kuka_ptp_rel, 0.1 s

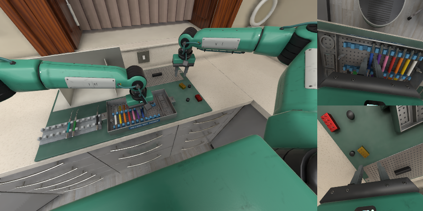R joints 109 52 -113 97 -86 77 -121, 635 -331 92, 12 -3 -99, 27 96 0, 42. L joints 100 11 -104 105 -84 75 -88, 472 -54 38, 0 0 -100, 0 100 0, 17. Torso joints 616. Base. Camera 129 -26 501, 60 -20 -77, -31 -95 0

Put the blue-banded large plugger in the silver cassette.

L: GRIP(22.9)
